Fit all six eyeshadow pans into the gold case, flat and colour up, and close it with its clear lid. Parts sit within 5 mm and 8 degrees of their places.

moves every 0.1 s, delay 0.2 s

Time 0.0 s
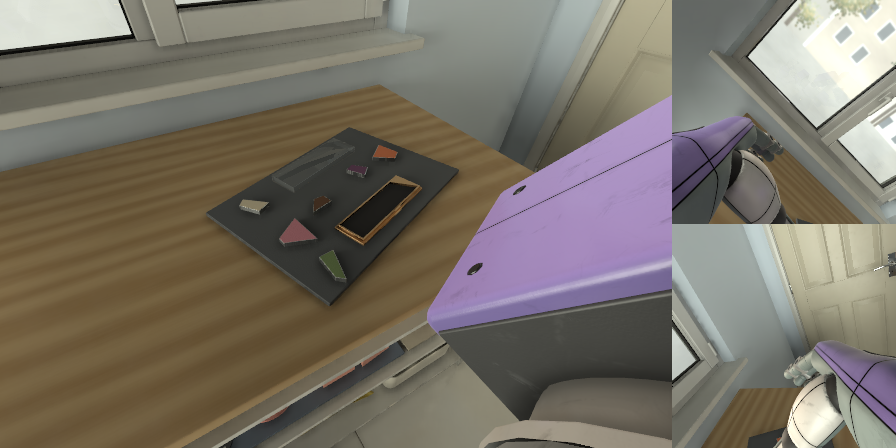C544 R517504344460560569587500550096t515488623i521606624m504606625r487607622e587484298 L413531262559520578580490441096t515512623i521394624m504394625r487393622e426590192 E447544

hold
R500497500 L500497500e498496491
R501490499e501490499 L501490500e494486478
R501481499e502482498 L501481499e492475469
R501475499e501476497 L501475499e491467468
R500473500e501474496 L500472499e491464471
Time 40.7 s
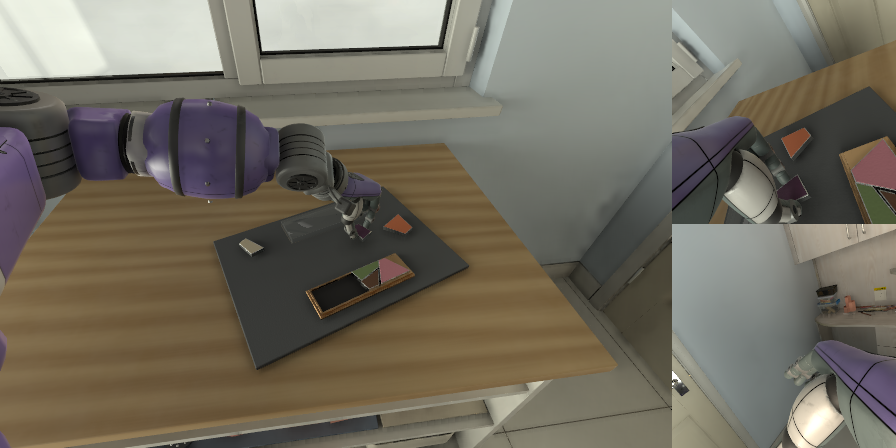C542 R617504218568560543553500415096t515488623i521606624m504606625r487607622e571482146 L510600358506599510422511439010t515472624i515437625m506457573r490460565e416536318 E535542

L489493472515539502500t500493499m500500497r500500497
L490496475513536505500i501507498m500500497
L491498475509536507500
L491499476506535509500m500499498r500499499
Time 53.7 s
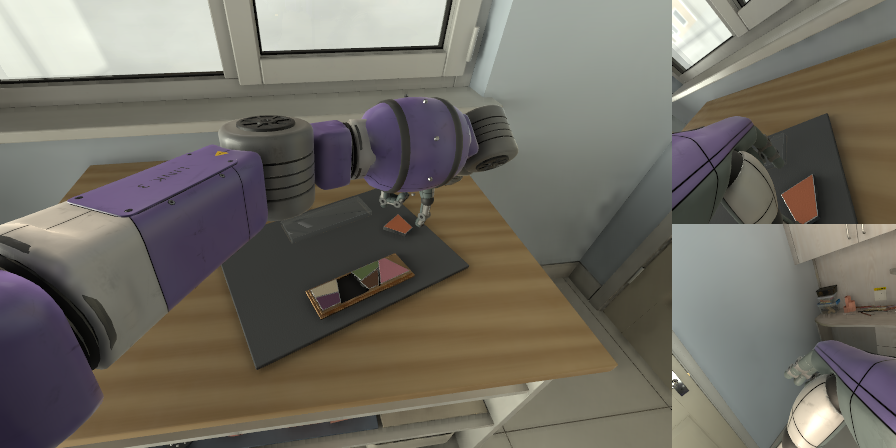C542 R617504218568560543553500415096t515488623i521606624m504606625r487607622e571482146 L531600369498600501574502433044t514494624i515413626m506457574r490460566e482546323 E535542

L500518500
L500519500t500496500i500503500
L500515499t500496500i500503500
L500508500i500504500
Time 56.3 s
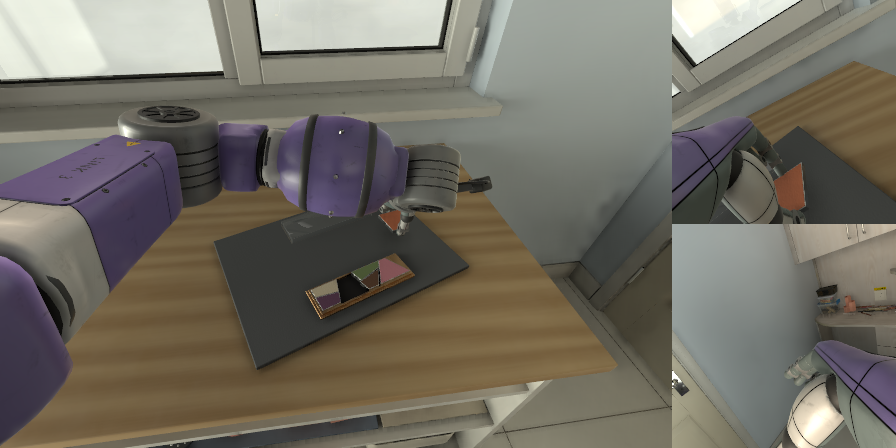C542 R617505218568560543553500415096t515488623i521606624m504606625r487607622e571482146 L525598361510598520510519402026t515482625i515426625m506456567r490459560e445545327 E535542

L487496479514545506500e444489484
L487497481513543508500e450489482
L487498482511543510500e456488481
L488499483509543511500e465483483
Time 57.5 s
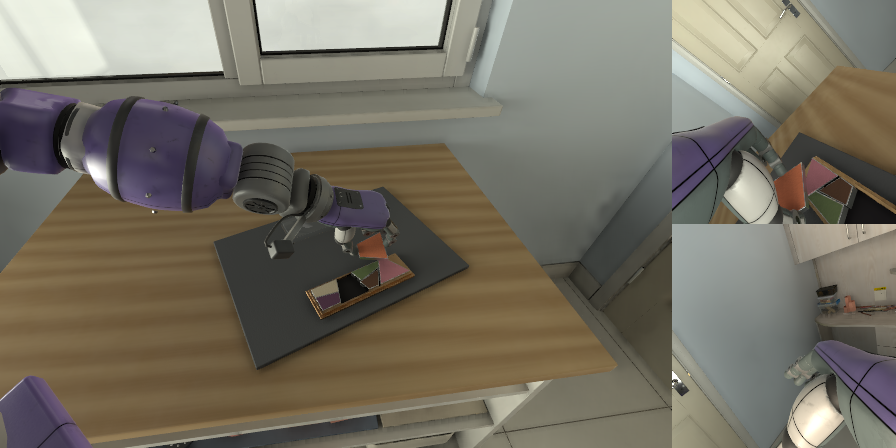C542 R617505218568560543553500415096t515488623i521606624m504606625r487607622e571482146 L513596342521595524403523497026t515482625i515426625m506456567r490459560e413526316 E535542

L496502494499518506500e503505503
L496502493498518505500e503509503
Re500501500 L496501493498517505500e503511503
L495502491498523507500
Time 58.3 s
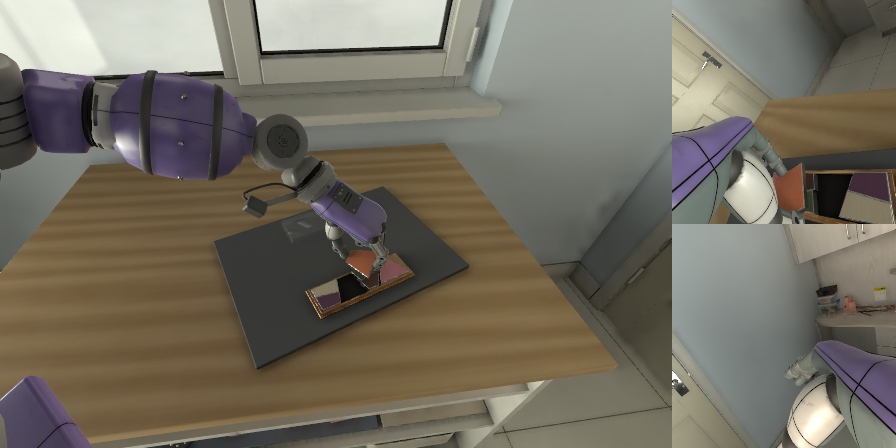C542 R617504218568560543553500415096t515488623i521606624m504606625r487607622e571482147 L508598335513599508417506556027t514483624i515426625m506455566r490458559e421529321 E535542

L494512491494527505500
L497511495496515504500
hold
hold
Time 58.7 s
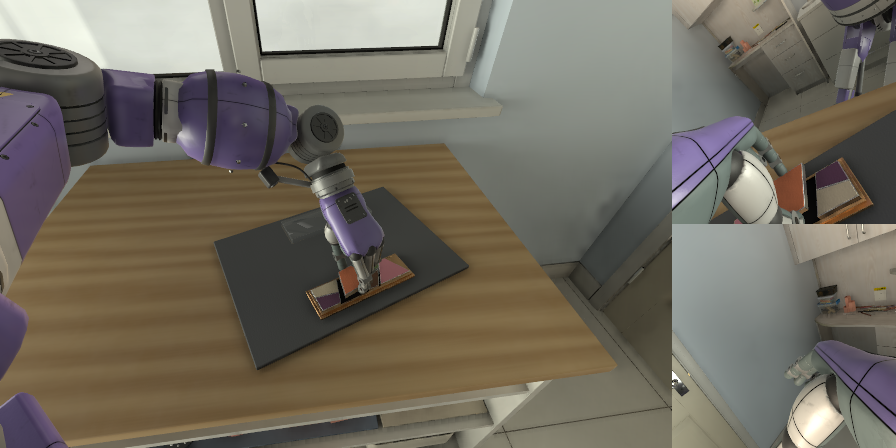C542 R617505219568560543553500415096t515488623i521606624m504606625r487607622e572483147 L505602330505600494451508587027t514483624i515426625m506455566r490458559e433531326 E535542

hold
hold
L500501501
L500502502500499501500
L500504502
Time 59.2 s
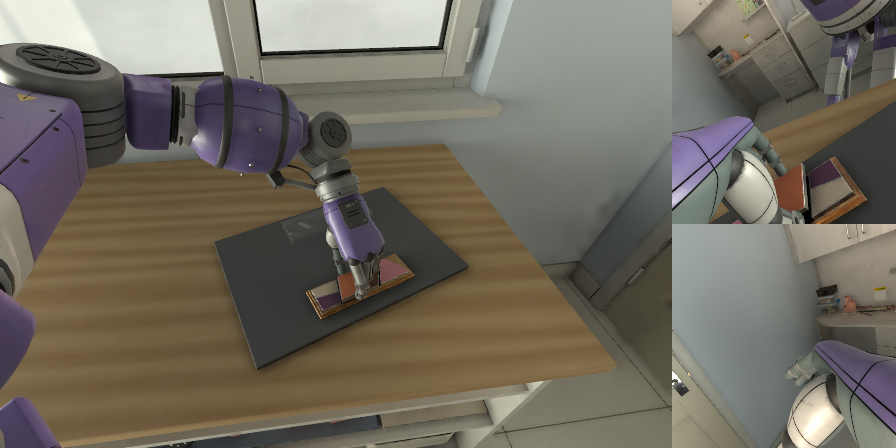C542 R617505219568560543553500415096t515488623i521606624m504606625r487607622e572483147 L505603329504600493453508588027t514483624i515426625m506455566r490458559e434532326 E535542

L500506501501499501500
L499504501
L499502502500500500500t501494499
L499501502
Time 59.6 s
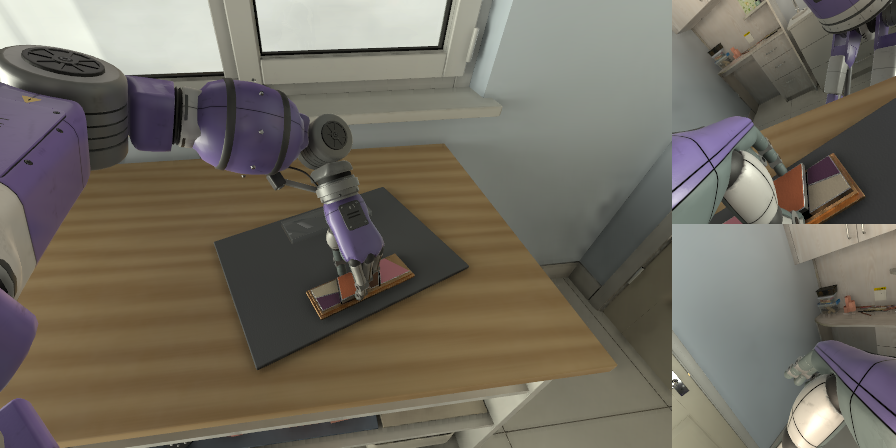C542 R617505219568560543553500415096t515488623i521606624m504606625r487607622e572483146 L505605330503600494452507587027t514483624i515426625m506455566r490458559e435532326 E535542

L499502501
L499502502
L499501502
L499501501502500501500
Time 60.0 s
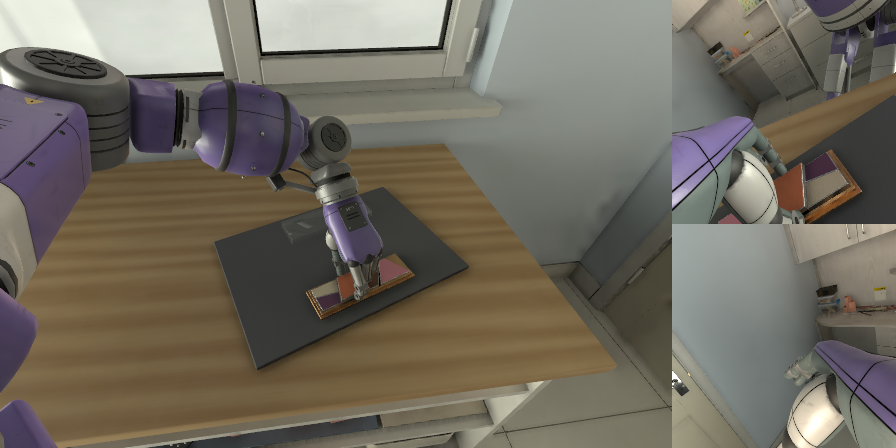C542 R617505219568560543553500415096t515488623i521606624m504606625r487607622e572483147 L505606331503600494452507587026t514482624i515426625m506455566r490458559e435533326 E535542

L500501500504500502500
L500501499504500502500
L500501499503500502500
hold
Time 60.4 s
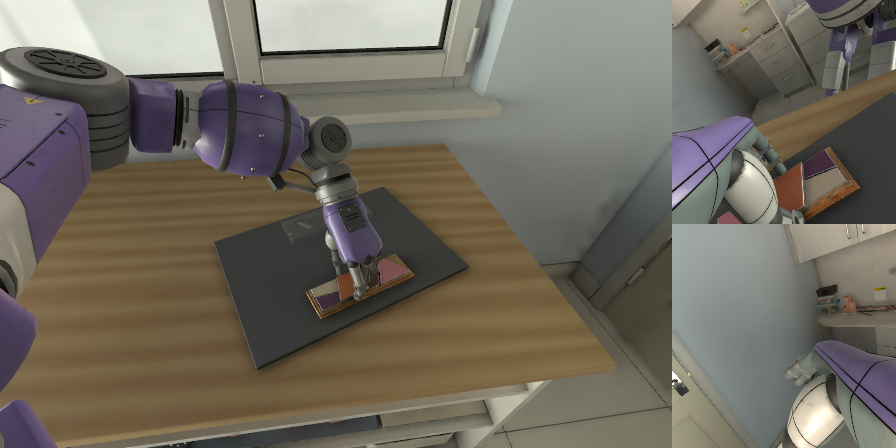C542 R617505219568560543553500415096t515488623i521606624m504606625r487607622e572483147 L504606331501600497452503588026t514482624i515425625m506455566r490458559e435532326 E535542

hold
Lt501497500i501505500
Lt500499500i500502500
Lt500501500i500499500
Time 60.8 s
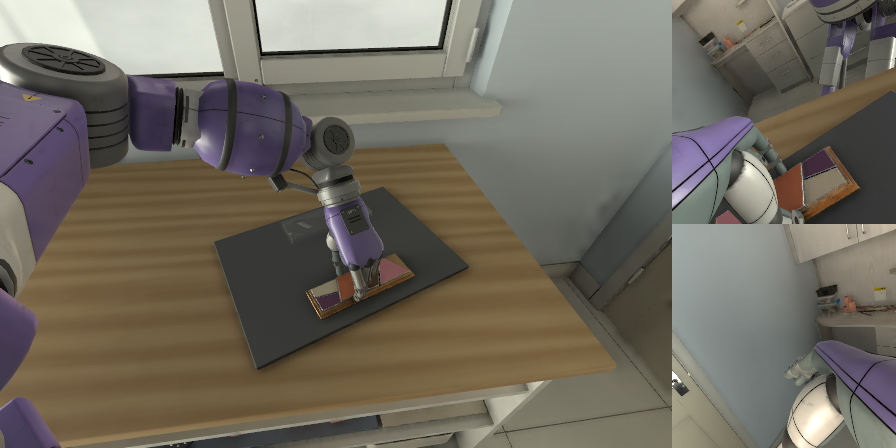C542 R617505219568560543553500415096t515488623i521606624m504606625r487607622e572483147 L504606331500600499452501588026t514482624i515425625m506455566r490458559e435532326 E535542

L500499500t500501500i500499500
L500495500t500502500i500498500
L500490499t500503500i500498500
L500487499t500506500i500494500m500501502r500501502
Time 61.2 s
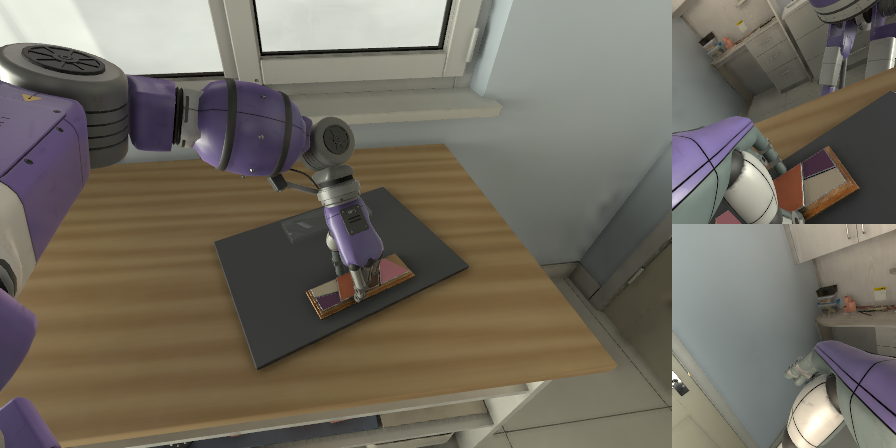C542 R617505219568560543553500415096t515488623i521606624m504606625r487607622e572483147 L504606331500600499452501588028t514483624i515424625m506455566r490458559e435531326 E535542

L500487500501499500500t501511500i500489500m500501505r500501504
L500486503502494499500t501515500i500485500m500500506r500501505e491490497
L498487506503486498500m500500505r500501505
L496489513504472497500m500500503
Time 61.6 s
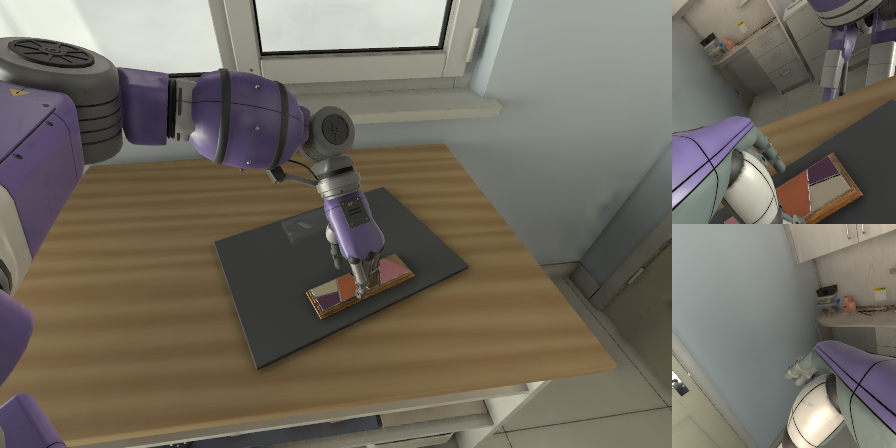C542 R617505219568560543553500415096t515488623i521606624m504606625r487607622e572483147 L504601331500600500451500587040t514491624i515415626m506457570r490459562e432529325 E535542

L495491518505461495500
L494492520504456492500m500500501
L494492520503455490500e458500478
L494494520502456488500e464501478
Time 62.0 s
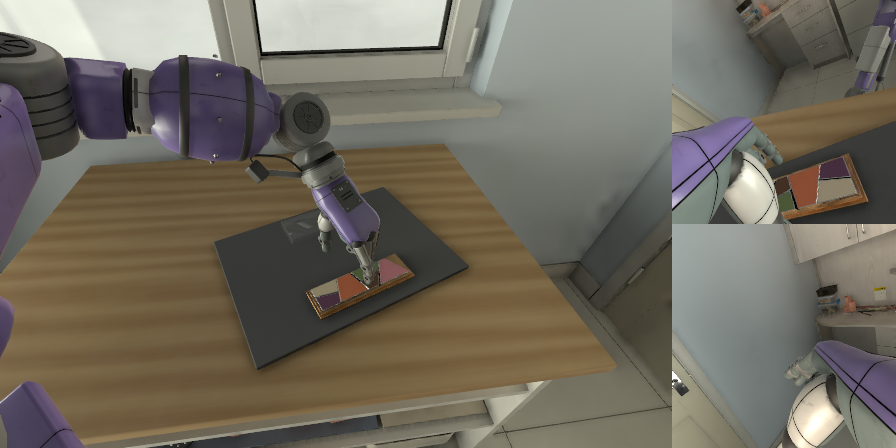C542 R617505219568560543553500415096t515488623i521606624m504606625r487607622e572483146 L503597337504600507419499559054t515501624i515407625m506456573r490460566e418528319 E535542

L494495520501456487500
L494496518498462487500
L495497516497466488500
Re500500499 L496499516496468489500e487511488
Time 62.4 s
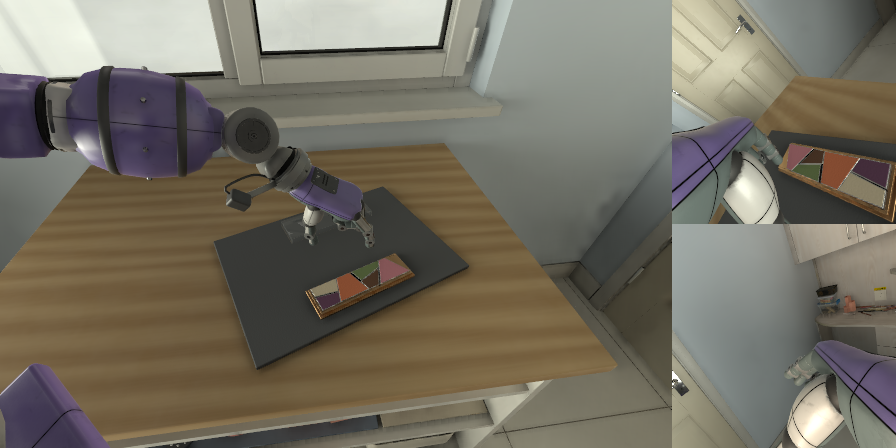C542 R617505218568560543553500415096t515488623i521606624m504606625r487607622e572482146 L501594345514598514401514501054t515501624i515407625m506456574r490460566e405529311 E535542

L496500515495469489500e490511490
L494500516494469488500e493509492
Re500500500 L495500518492467488500e496509496
L495501520489463487500
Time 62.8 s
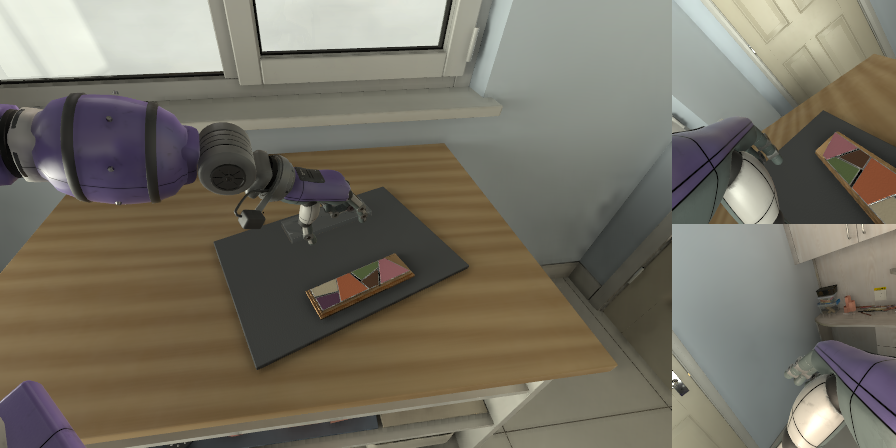C542 R617505218568560543553500415096t515488623i521606624m504606625r487607622e571483146 L499593352522596516414527458054t515501624i515407625m506456574r490460566e401533307 E535542

L495502522487459487500
L495502523486457487500
L495503522485456489500
L495505522485455491500
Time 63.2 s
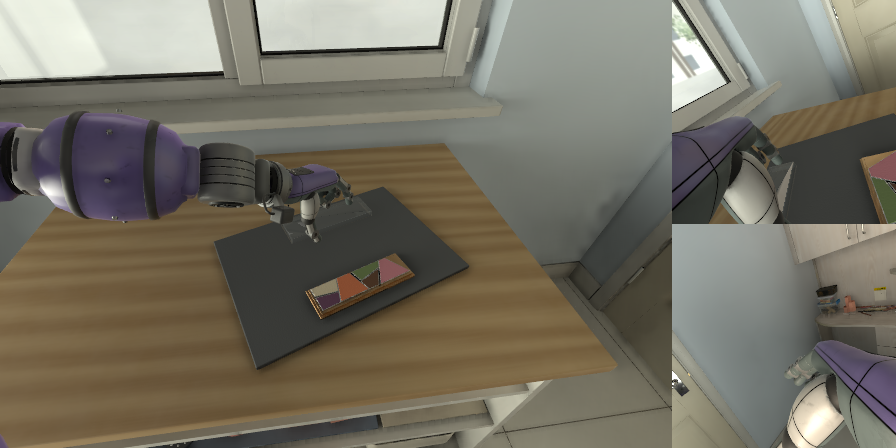C542 R617504218568560543553500415096t515488623i521606624m504606625r487607622e571482146 L498594360531594515453529417054t515501624i515407625m506456574r490460566e403536309 E535542

L495507521486456493500e530503522
L495508521487456494500
L497508518490462497500
L498511512492472500500
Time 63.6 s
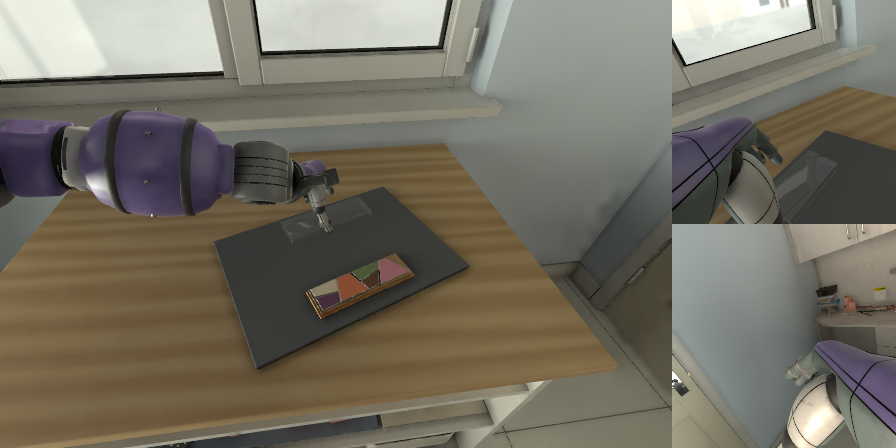C542 R617505218568560543553500415096t515488623i521606624m504606625r487607622e571482146 L496596369534593516514512402054t515501624i515407625m506456574r490460566e413538316 E535542

L499510507495484501500
L499505503497493501500
hold
L500500500500500500500
